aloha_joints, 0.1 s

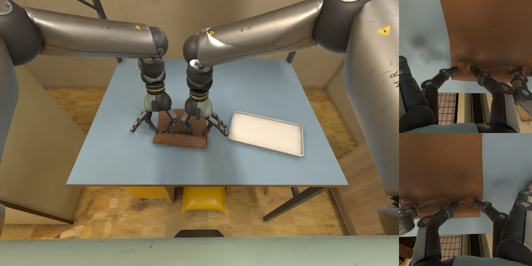R joints 107 3 -124 83 -59 31 -96, 519 2 33, -17 4 -98, -6 -100 -3, 28, tips 0 -24 145, 23 99 132, 0 22 147, -23 102 129. L joints 104 15 -126 78 -71 38 -123, 527 134 33, -34 -2 -94, -3 -100 3, 29, tips 0 24 145, 23 -102 129, 0 -22 147, -23 -102 130. Torso joints 681. Base. Camera 129 0 577, 57 -1 -82, -1 -100 0
[1.820, 0.258, -2.194, 1.354, -1.242, 0.660, -2.150, 0.23, 0.000, 0.024, 0.145, 0.023, -0.102, 0.129, 0.000, -0.022, 0.147, -0.023, -0.102, 0.130, 1.865, 0.049, -2.161, 1.442, -1.024, 0.536, -1.678, 0.23, 0.000, -0.024, 0.145, 0.023, 0.099, 0.132, 0.000, 0.022, 0.147, -0.023, 0.102, 0.129, 0.681, 0.000, 0.000, 0.000]

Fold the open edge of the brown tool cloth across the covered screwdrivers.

[1.849, 0.294, -2.173, 1.405, -1.229, 0.617, -2.131, 0.23, 0.000, 0.024, 0.145, 0.023, -0.103, 0.129, 0.000, -0.023, 0.147, -0.023, -0.102, 0.130, 1.891, 0.061, -2.152, 1.462, -1.030, 0.524, -1.672, 0.23, 0.000, -0.024, 0.144, 0.023, 0.103, 0.128, 0.000, 0.023, 0.147, -0.023, 0.102, 0.130, 0.681, 0.000, 0.000, 0.000]
